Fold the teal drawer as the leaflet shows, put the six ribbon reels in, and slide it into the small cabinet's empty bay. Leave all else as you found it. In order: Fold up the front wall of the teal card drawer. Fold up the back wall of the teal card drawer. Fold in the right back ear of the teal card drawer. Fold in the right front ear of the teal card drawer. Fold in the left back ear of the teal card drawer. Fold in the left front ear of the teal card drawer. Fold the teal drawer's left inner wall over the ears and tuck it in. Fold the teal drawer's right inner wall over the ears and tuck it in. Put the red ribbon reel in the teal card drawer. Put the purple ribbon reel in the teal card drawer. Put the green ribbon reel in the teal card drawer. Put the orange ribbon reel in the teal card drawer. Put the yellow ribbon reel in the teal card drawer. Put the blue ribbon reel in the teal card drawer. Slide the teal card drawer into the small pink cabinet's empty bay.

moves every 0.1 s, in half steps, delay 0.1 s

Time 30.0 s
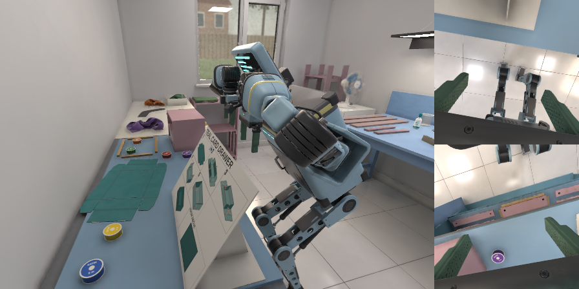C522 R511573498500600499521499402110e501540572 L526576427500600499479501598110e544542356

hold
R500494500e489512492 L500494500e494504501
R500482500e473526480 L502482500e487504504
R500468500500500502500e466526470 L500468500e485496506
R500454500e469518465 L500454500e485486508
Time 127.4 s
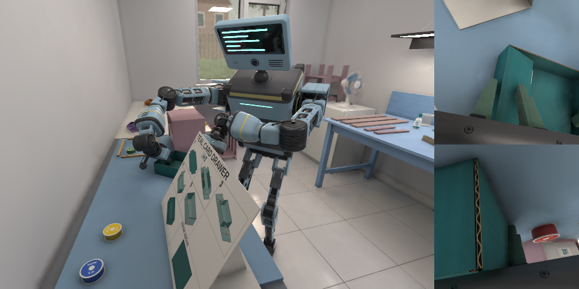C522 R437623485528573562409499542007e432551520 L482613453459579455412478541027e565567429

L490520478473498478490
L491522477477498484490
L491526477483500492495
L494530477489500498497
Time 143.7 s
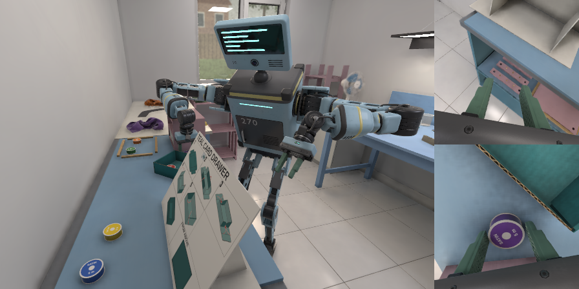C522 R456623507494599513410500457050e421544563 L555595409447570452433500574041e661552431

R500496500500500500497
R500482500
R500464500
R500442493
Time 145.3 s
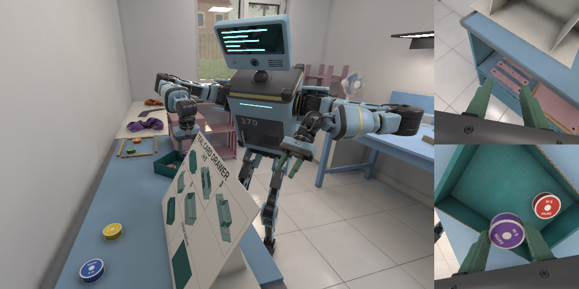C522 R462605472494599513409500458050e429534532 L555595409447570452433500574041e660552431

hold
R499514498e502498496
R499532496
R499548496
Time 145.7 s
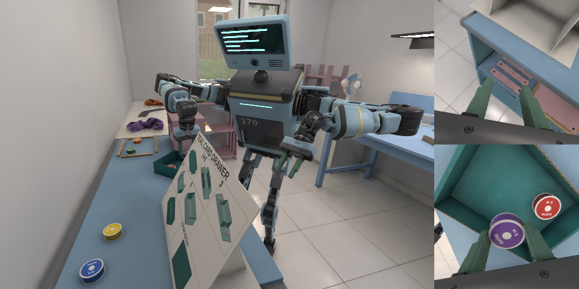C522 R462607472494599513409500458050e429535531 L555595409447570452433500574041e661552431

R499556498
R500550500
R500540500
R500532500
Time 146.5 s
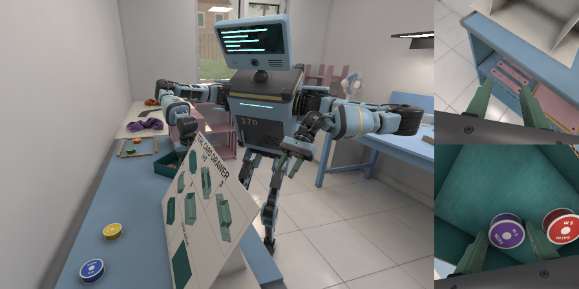C522 R461623472494599513409500458058e429542528 L555595409447570452433500574041e660552431

R500496500
R500480500
R497464502
R473454514500502500500
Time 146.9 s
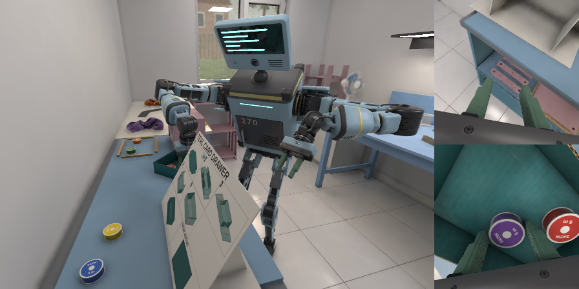C522 R462621472494599513409500458058e429541529 L555595409447570452433500574041e661552431

R449454528499508498506e482476556
R431460538497518499500
R422468542497526499510
R416474543497530499500
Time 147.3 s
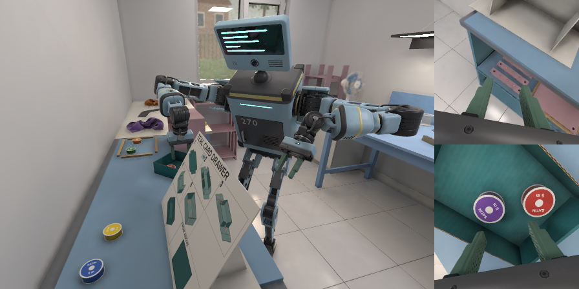C522 R452611477495599512407500464064e426537540 L555595409447570452433500574041e661552431

R412480546497532499505
R411486544496532501500e489506573
R412492546496532501505e494506565
R414496544496532501500e495514564
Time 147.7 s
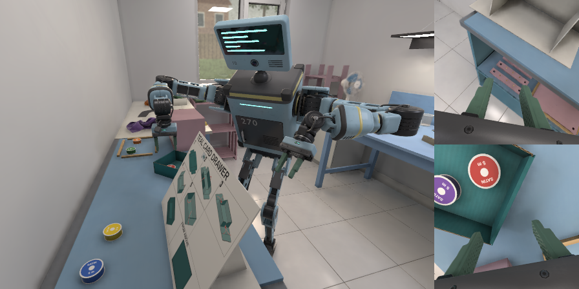C522 R430606488499600509400500491079e422539561 L555595409447570452433500574041e661552431

R412500546497532499500e498514557
R412504546497532499500
R415506546496532501500
R414508547497530502500
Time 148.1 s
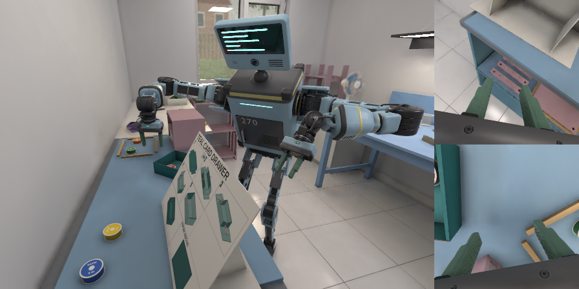C522 R410607499501600506401500516079e421543573 L555595409447570452433500574041e661552431

R412510548497530502500
R415510549497532502500
R416510550495532503500
R419508548495530503500e505506521
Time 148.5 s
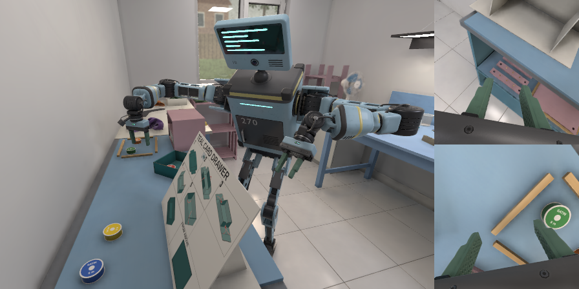C522 R393608509502600503407500536079e422545578 L555595409447570452433500574041e661552431

R427506545497528502500e502500511
R445504533498520501500
R463504523498514501500
R482502510
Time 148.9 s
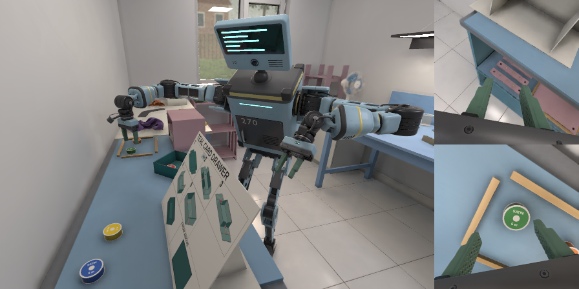C522 R377610519501600500417501555079e422547581 L555595409447570452433500574041e661552431

R495500503
hold
hold
R498518501501500502494
R498538504500500500489
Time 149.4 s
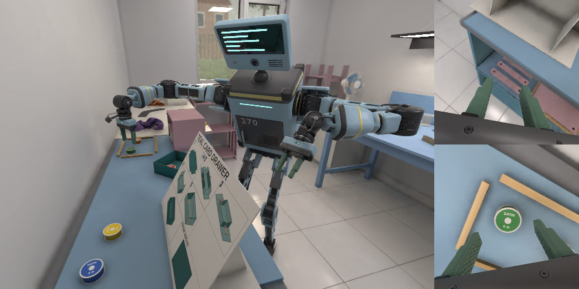C522 R376610520500600500418500557079e422547581 L555595409447570452433500574041e661552431

R499552503
R499554503
R498548501
R500538500
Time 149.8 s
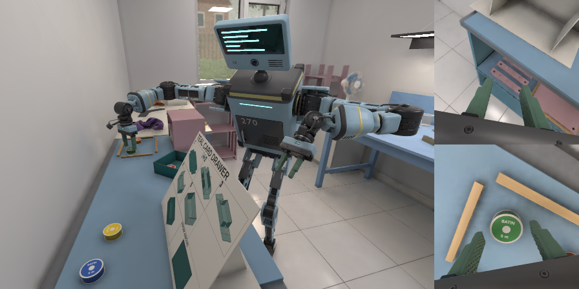C522 R375620521500600500418500557068e422549580 L555595409447570452433500574041e661552431

R502522499
hold
hold
R500498500500500500480
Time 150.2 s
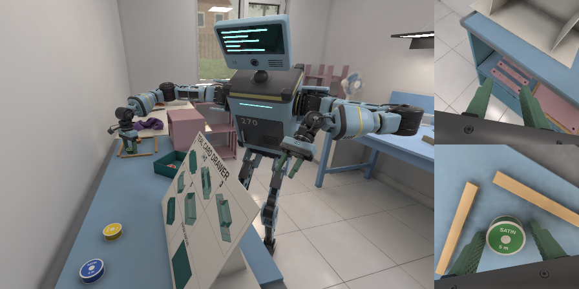C522 R375626521500600500418500557068e422551579 L555595409447570452433500574041e661552431

hold
hold
hold
R500500500500500500497
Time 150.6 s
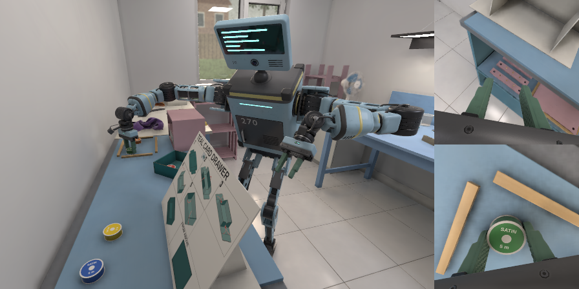C522 R375626521500600500418500557050e422551579 L555595409447570452433500574041e661552431

hold
R500496500
R500480500
R503460498
R519442489500498500500
R539432478501494502500
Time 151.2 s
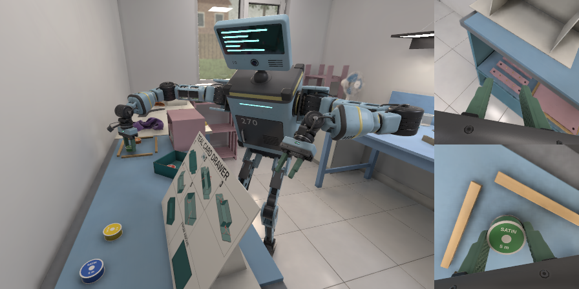C522 R375621520500600500418500557050e422550580 L555595409447570452433500574041e661552431

R562444467501486502500e504482509
R580464457500478500500e502482499
R588478452500476500500
R591486449502476499500
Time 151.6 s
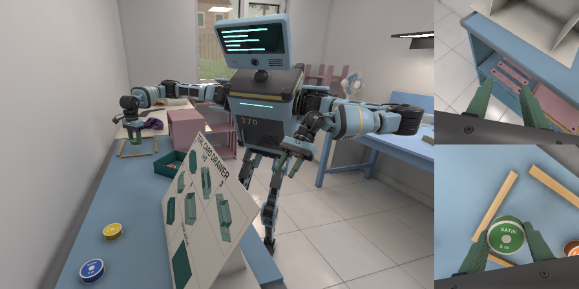C522 R388609513499600500412499548050e423546582 L555595409447570452433500574041e661552431

R591490449501474497500
R590494451499476498500
R591496449500476500500e497480463
R593498448500476500500
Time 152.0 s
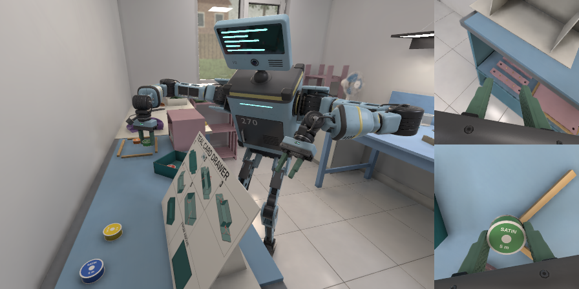C522 R411607501499600500404499528050e422543575 L555595409447570452433500574041e660552431

R591498449499476498500
R591502449501476497500
R591502449500476500500
R591502449500476500500e504482432
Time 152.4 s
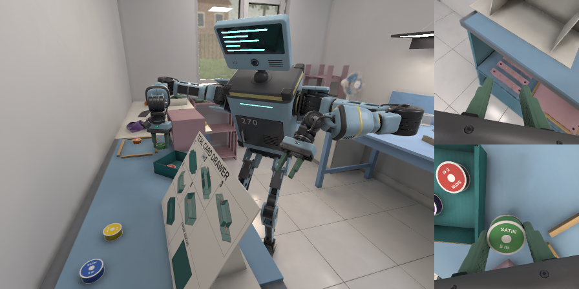C522 R429607490500600500401500512050e421541566 L555595409447570452433500574041e660552431

R590500451499476498500e510480426
R590502451499476498500e515480422
R590504451500476500500
R591502449500476500500
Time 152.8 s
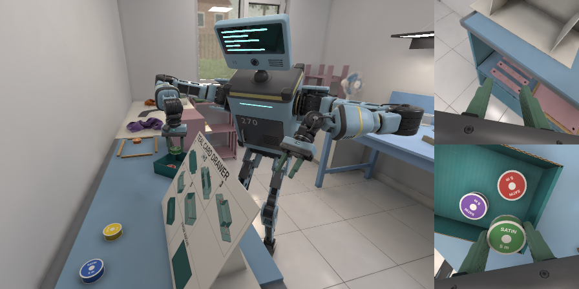C522 R450607479500600500400500493050e423536550 L555595409447570452433500574041e660552431

R587502450499476498500
R579502456499478498500
R561502465500484500500e527492440
R542500476500488500500
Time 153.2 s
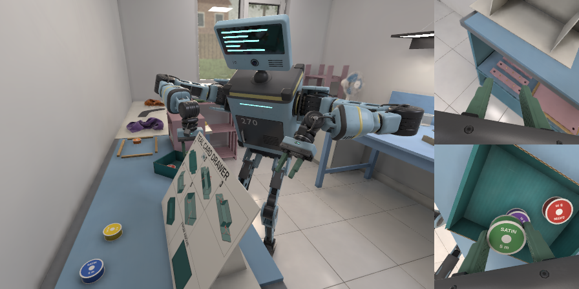C522 R469608468500600500403500475050e429535532 L555595409447570452433500574041e660552431

R521498488
hold
hold
hold
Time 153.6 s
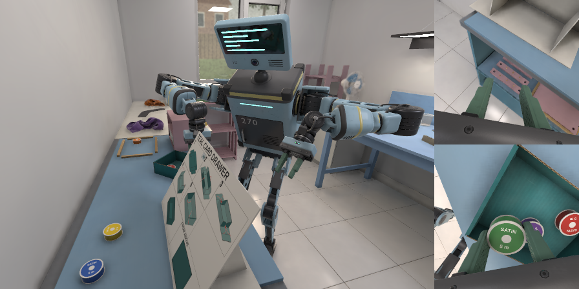C522 R475608465500600500405500470050e432534526 L555595409447570452433500574041e660552431

hold
R497516499
R496532501
R496548501
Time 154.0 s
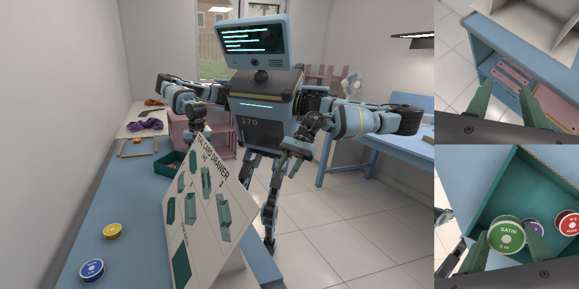C522 R474610465500600500405500470050e431536526 L555595409447570452433500574041e661552431

R499556498
R500552500
R500540500
R500530500e501508494
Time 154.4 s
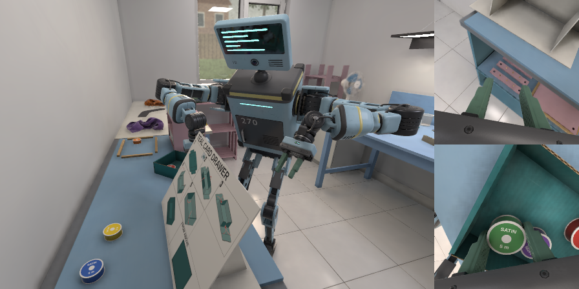C522 R474621465500600500405500470050e431542524 L555595409447570452433500574041e660552431

R500524500500500500508
R502512499
hold
hold
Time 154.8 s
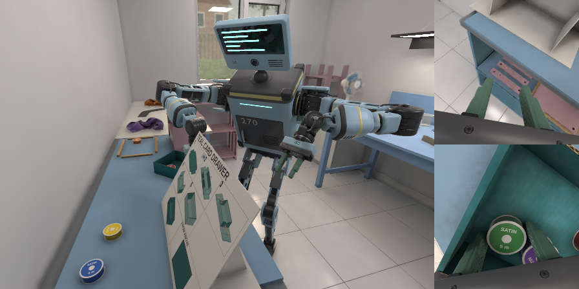C522 R474625465500600500405500470058e432543523 L555595409447570452433500574041e661552431

R498496501
R498480501
R500460500
R498434501502502499500
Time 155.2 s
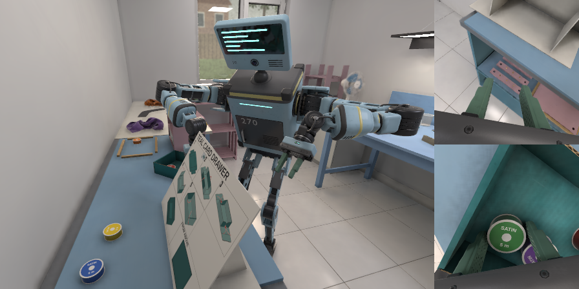C522 R474624465500600500405500470058e431542524 L555595409447570452433500574041e661552431

R497414502503504501506
R492404506508508502500e506448513
R486402512512512504511
R480402516515512504500
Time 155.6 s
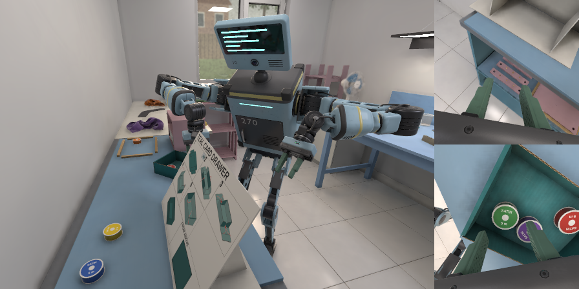C522 R472603466499600504403500475058e432530528 L555595409447570452433500574041e661552431

R470406523515512504512
R458410531514514503500
R447422539514514503505
R436440544516514501500e492478544
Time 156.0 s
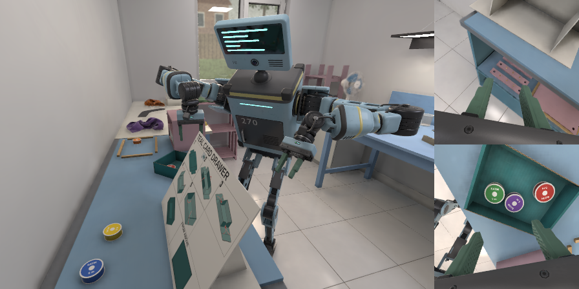C522 R466585471498599514401500484074e432524532 L555595409447570452433500574041e661552431

R426454551516514501500e490484548
R420470557516514501500
R419484558516512501500
R414496559516512501500
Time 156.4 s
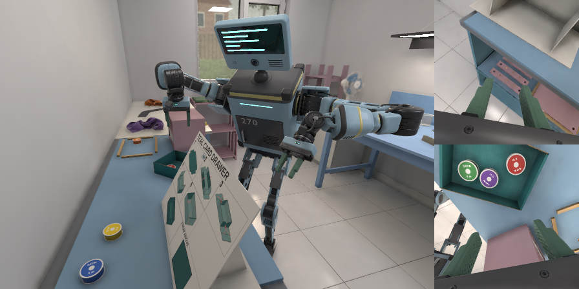C522 R448573484500597526400501496079e428523546 L555595409447570452433500574041e661552431

R416502558516514501500
R417508559516514501500e488514542
R417510559514514500500e490514538
R422510556513512501500e491516533
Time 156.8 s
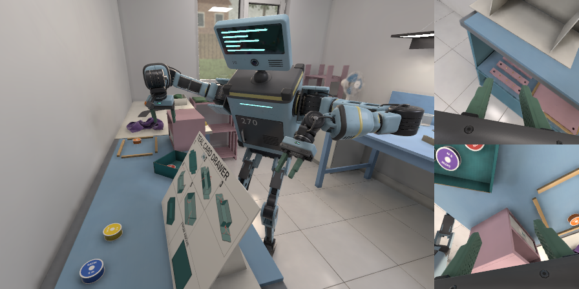C522 R432574496502593536400500505079e426526553 L555595409447570452433500574041e661552431

R427510550513510501500e494512526
R444506538510508500500e498502518
R462504526507506500500e501494509
R482502512
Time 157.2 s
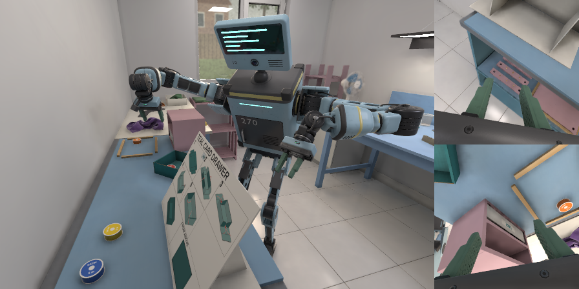C522 R415576508506590544401500514079e425527560 L555595409447570452433500574041e661552431

R495500503
R500502500500500500500
hold
R498502501500502500500
